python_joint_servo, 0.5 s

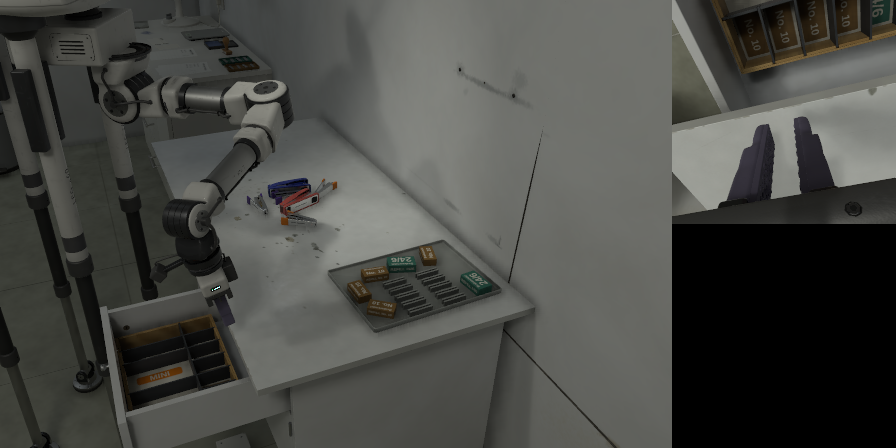R joints 10 94 103 100 97 85 42, 547 -419 198, 19 9 -98, -46 89 -1, 18. Torso joints 605. Base. Camera 843 -1331 942, -8 86 -50, 100 9 0
arm.servo_j([0.176, 1.647, 1.793, 1.747, 1.685, 1.490, 0.725])
arm.gripper.move(0.018)
torso.move(0.605)
base.move(0.000, 0.000, 0.000)

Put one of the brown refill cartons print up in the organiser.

arm.servo_j([-0.100, 1.680, 1.794, 1.759, 1.699, 1.442, 1.039])
arm.gripper.move(0.034)
